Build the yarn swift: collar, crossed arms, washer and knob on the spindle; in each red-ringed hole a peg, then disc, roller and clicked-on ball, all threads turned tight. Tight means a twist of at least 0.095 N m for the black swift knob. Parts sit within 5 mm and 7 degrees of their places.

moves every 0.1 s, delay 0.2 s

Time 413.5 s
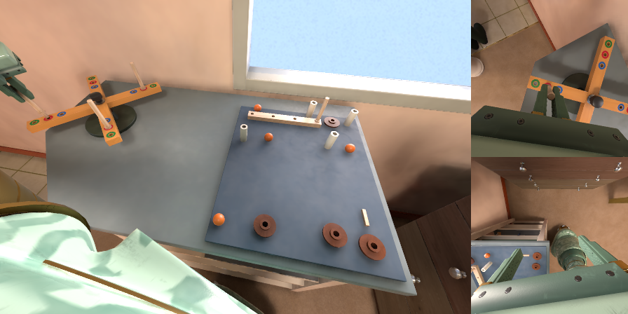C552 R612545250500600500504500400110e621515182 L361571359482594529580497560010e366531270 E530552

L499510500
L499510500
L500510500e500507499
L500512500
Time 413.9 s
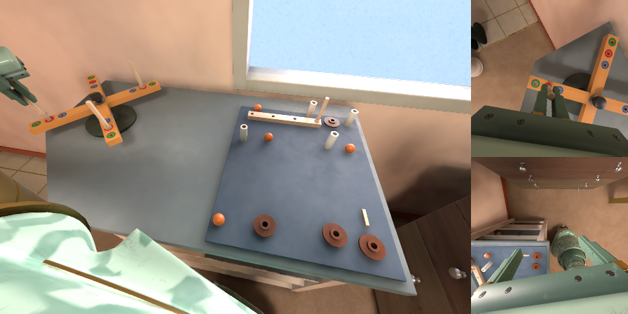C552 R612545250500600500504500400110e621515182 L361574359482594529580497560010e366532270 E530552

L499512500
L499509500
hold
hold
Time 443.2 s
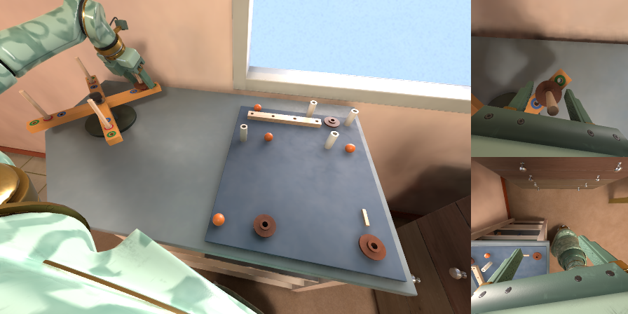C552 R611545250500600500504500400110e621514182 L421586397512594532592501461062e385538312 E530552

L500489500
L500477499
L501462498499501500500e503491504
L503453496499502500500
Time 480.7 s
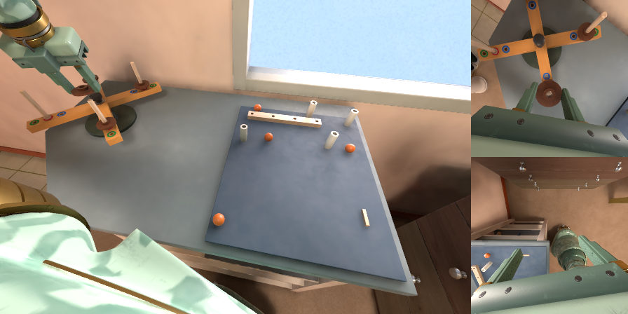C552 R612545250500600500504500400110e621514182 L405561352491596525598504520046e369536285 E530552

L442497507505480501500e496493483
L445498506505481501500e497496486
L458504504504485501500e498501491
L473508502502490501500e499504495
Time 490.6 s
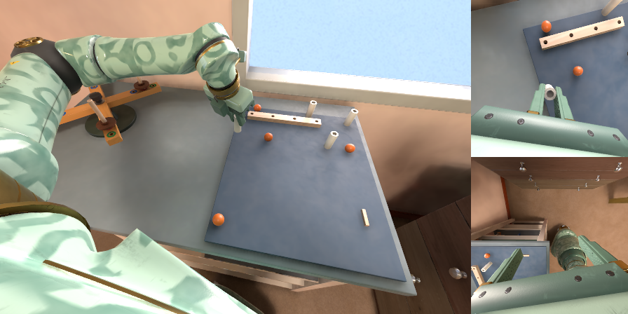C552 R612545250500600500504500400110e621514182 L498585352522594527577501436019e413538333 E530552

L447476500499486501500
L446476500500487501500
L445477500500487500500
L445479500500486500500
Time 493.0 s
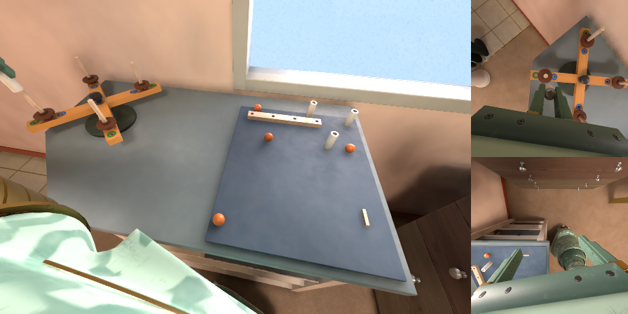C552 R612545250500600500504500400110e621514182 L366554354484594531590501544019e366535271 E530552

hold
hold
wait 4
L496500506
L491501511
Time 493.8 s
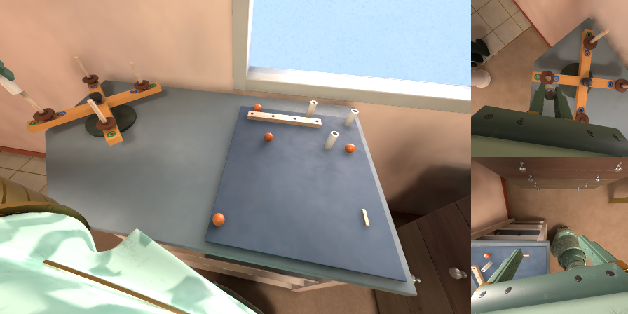C552 R612545250500600500504500400110e621514182 L365555354483594531589501545019e366535271 E530552

L491503512
L493505509
L496506505
L498507501
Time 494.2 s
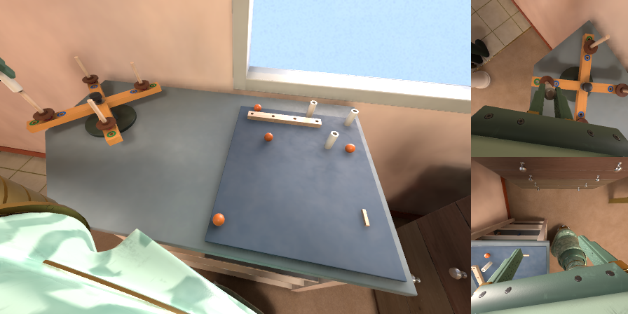C552 R612545250500600500504500400110e621514182 L362556358483594531589501545019e366534274 E530552

L500508500
L500508499
L500505499500499500500
hold
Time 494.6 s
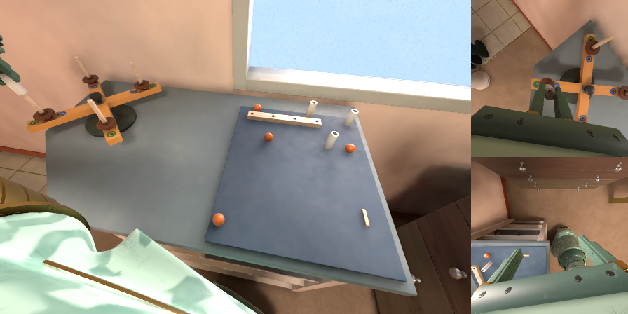C552 R612545250500600500504500400110e621514182 L361559359483594531589501545019e366535274 E530552

hold
L500499500
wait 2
L500508499
L500517499
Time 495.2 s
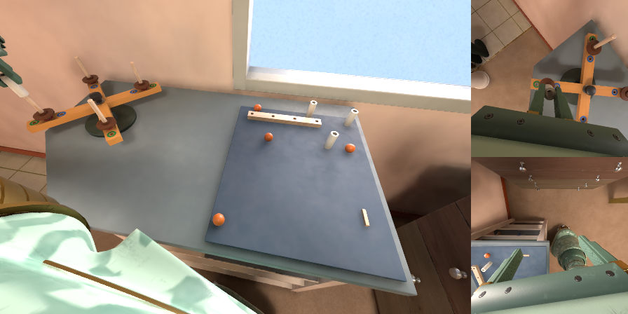C552 R612545250500600500504500400110e621514182 L361560359483594531589501546019e366536274 E530552

L500522499
L500524499
L500522499
L500518499e500509497
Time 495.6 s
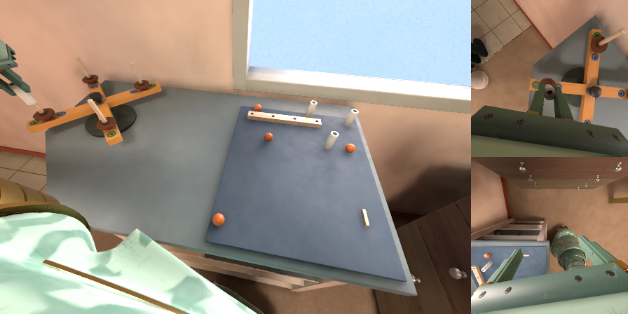C552 R612545250500600500504500400110e621514182 L361567359483594531589502545019e366538272 E530552

L500511500
L499504500500500500515
hold
hold
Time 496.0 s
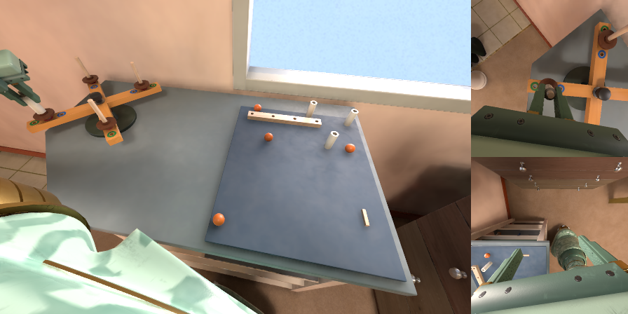C552 R612545250500600500504500400110e621514182 L361573359483594531589501545019e366541271 E530552

hold
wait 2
L501489500
L502477499
L510464499500502500500
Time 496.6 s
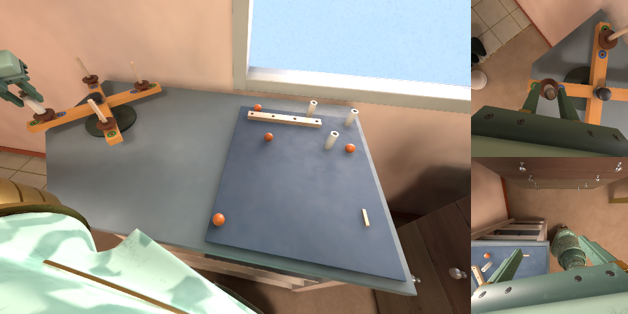C552 R612545250500600500504500400110e621514182 L361573359483594531589502545034e366541271 E530552

L521458499500505500500e501486509
L536467499500509500500e502492511
L548482498500511500500e502497510
L555497498500512500500e502501509
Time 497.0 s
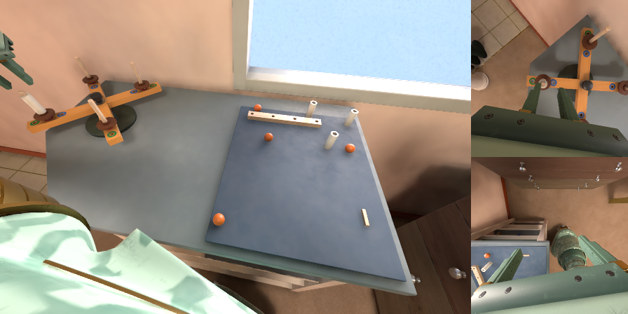C552 R612545250500600500504500400110e621515182 L365561358484594531590501543034e366536273 E530552

L557505497500512500500e502503510
L557508497499512499500
L558508497499513499500
L558509497500513499500
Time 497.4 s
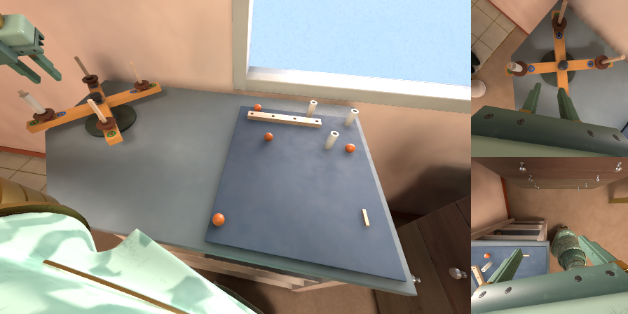C552 R612545250500600500504500400110e621515182 L390557357489593534597502525034e367536277 E530552

L557509497500512500500
L558509497500512499500
L558508497500513499500
L557508497500513499500
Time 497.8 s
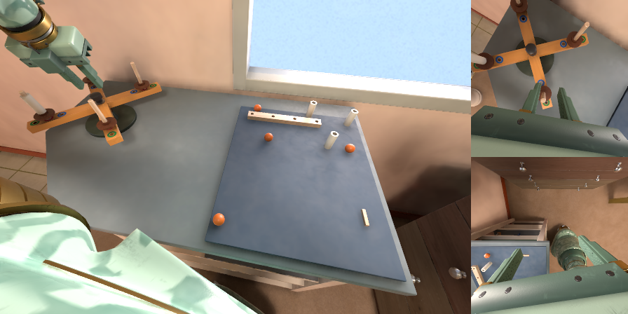C552 R612545250500600500504500400110e621515182 L413561356495594535600502508034e369536285 E530552

L557508497500513500500
L558509496499513500500
L557508496499512499500
L557508496500512499500
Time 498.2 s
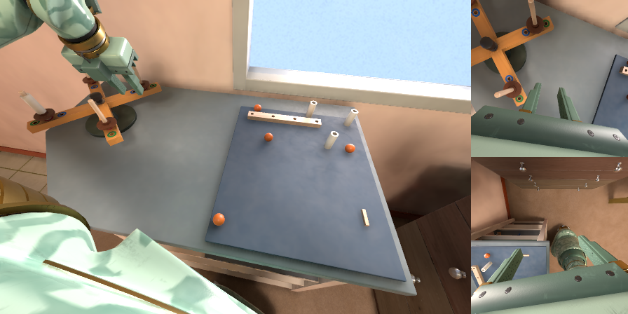C552 R612545250500600500504500400110e621515182 L437565354502594535599502490034e374534297 E530552

L557508497500512499500
L557508497500513499500e535494536
L557508497500513500500e536496534
L556506497501512500500e539498532
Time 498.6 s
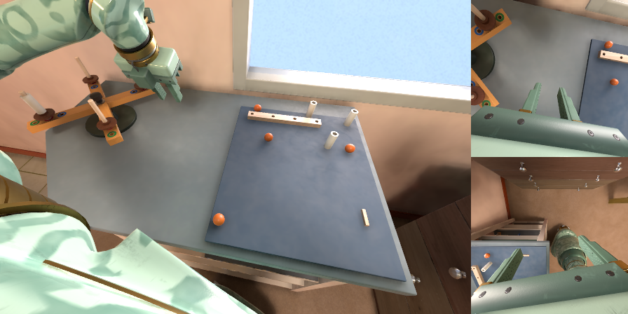C552 R612545250500600500504500400110e621515182 L461568353508594533596501473034e386533313 E530552

L557507496500512499500e541498529
L556507496500512499500e544500526
L556507497500513499500e545502523
L557508497500513499500e547503520
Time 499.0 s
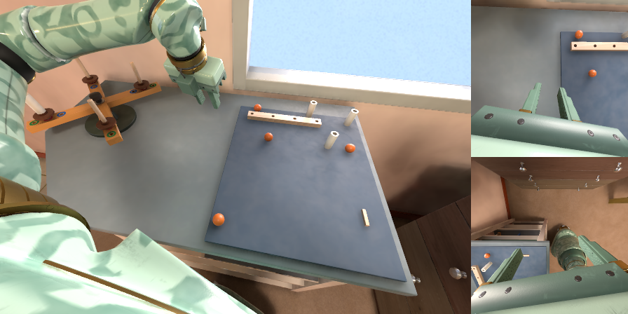C552 R611545250500600500504500400110e621514182 L485571351514594531590501456034e402531327 E530552

L557508497500512499500
L556508496501512499500
L556508497501512499500
L556507497501512499500
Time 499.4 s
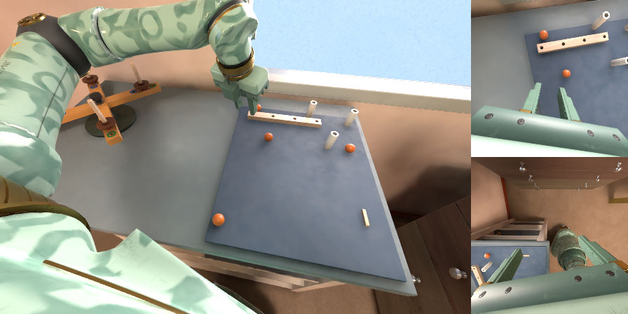C552 R611545250500600500504500400110e621514182 L508575349519594528580501441034e422532336 E530552

L556507497500513499500
L556507497500513499500
L556507497501512499500
L557507497501512499500
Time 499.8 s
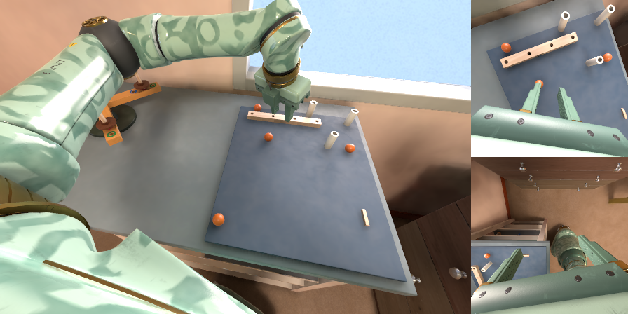C552 R611545250500600500504500400110e621514182 L532578347524594524568501427034e443534339 E530552

L556507498501512499500
L554507498501512499500
L548508498501511499500
L535510499501508499500
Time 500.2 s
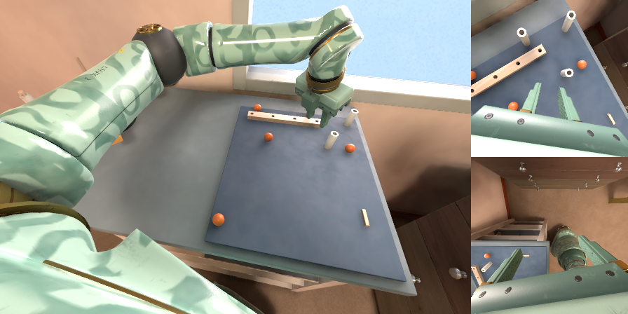C552 R611545250500600500504500400110e621514182 L555582345528594519555501416034e464535336 E530552

L522512500501505499500
L510508501
L503503501500501499500
hold
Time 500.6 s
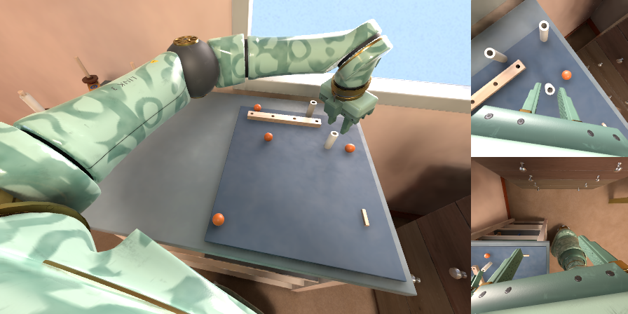C552 R611545250500600500504500400110e621514182 L569586344530594516546501411034e478538330 E530552

L499499501500500500500
hold
hold
hold
L498509497
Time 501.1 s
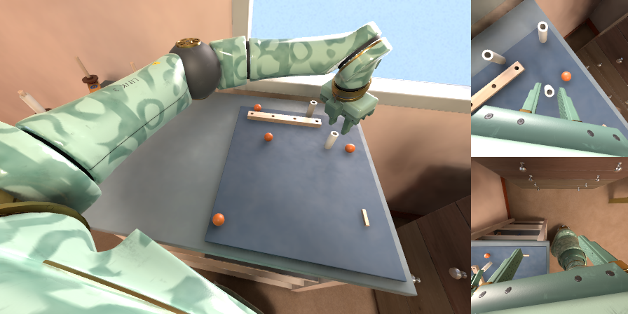C552 R611545250500600500504500400110e621514182 L569587345530594516545501411034e479538330 E530552

L497518496
L497523497
L499521499
L499514499
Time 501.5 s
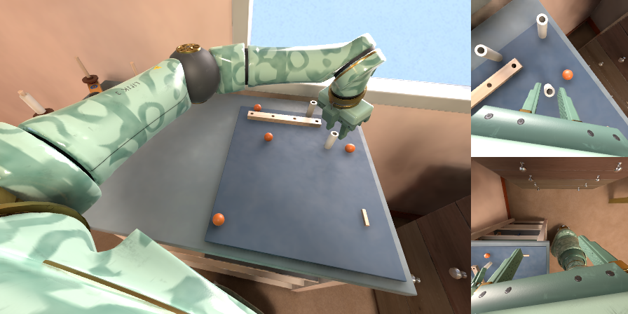C552 R611545250500600500504500400110e621514182 L568592344531594516545501411034e479540330 E530552

L500506499
hold
hold
L499499500500500501475
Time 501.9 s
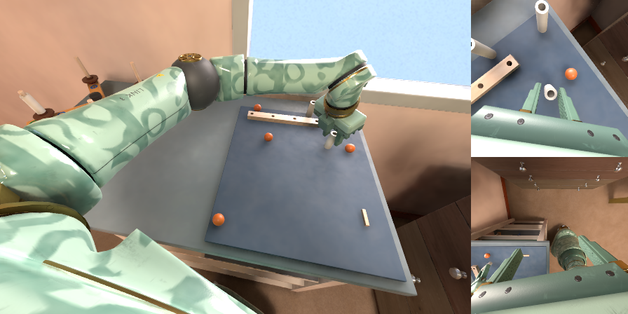C552 R611545250500600500504500400110e621514182 L568597343531594516545500411034e478544330 E530552

hold
hold
hold
hold
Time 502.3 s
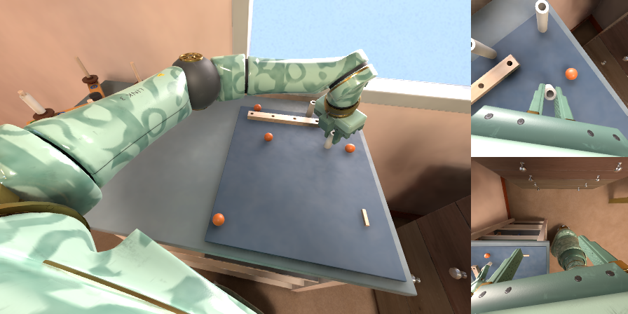C552 R611545250500600500504500400110e621514182 L568597343530594516545501411019e479544330 E530552

hold
L498489499
L492480499
L475478499500499500500
L458483499
L448486500500498500500
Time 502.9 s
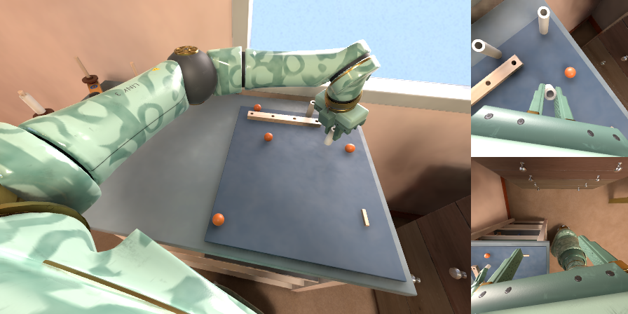C552 R611545250500600500504500400110e621514182 L566592343530594516545501411019e477541331 E530552

L445487499
L445487499499498501500
L445487499
L445487499499498501500
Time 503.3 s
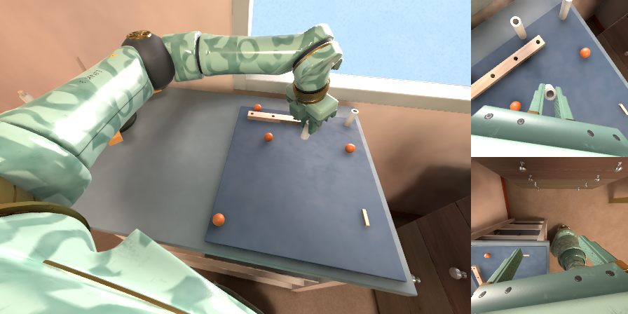C552 R612545250500600500504500400110e621514182 L545586343530594518547501412019e458538337 E530552

L444487499
L444486499
L445487499499498500500
L445487499
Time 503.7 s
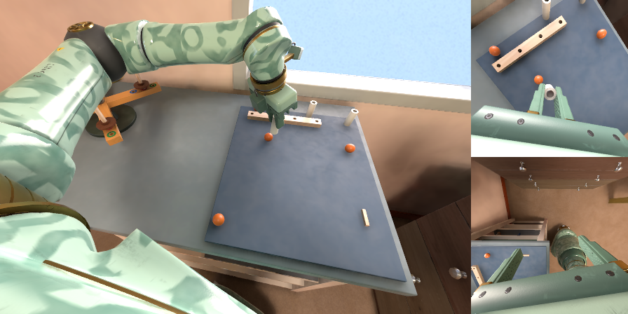C552 R612545250500600500504500400110e621515182 L525581343529594518549501413019e436535338 E530552

L445486499500498501500
L445486499500498501500
L445487499
L444486499499499500500
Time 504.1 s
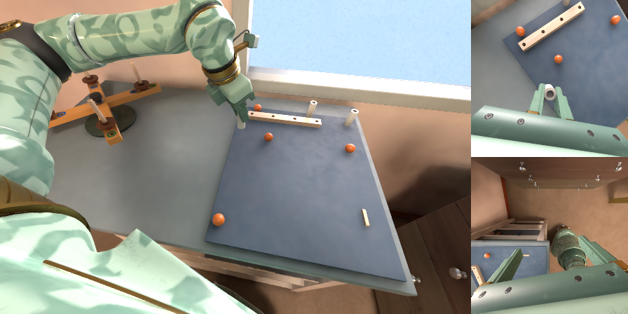C552 R612545250500600500504500400110e621515182 L500575343529594519552501414019e414533333 E530552

L445486499499498500500
L445487499
L445487499500498501500
L444486500
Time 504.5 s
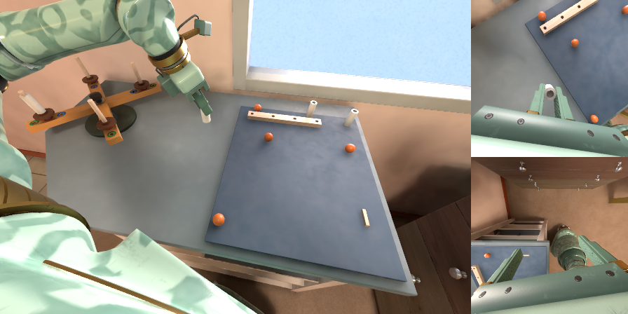C552 R612545250500600500504500400110e621514182 L477570343528594519554500416019e393532321 E530552

L445487499500498500500
L445487499
L445487500500499501500
L445486500500498501500
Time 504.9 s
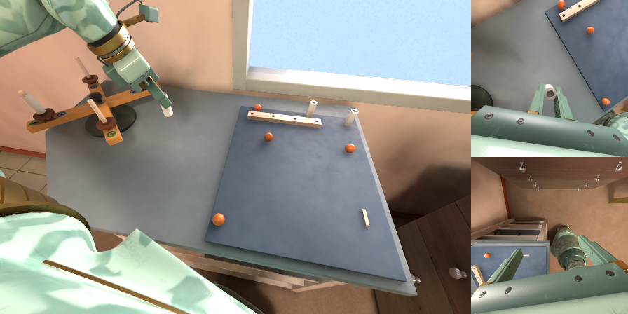C552 R612545250500600500504500400110e621514182 L454564343528594519556501417019e378533303 E530552

L445486500e485507465
L444486499500498500500
L444487499
L446488500500498501500
